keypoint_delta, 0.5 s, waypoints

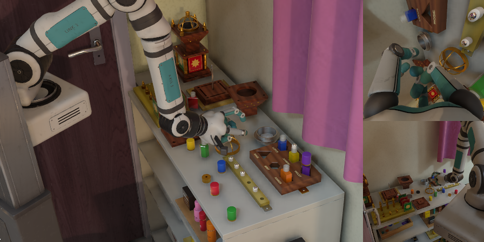R 90 1021 1458, 71 51 48, -66 27 70, 34, tips 0 -29 147, -21 7 87, -10 -14 112, -17 23 146, -39 -13 146. Base. Camera 1115, -4 55 83, 100 8 0

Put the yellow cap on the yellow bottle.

R357532537489504523472505517t500500499i501499506m498498493r500499500l500500500
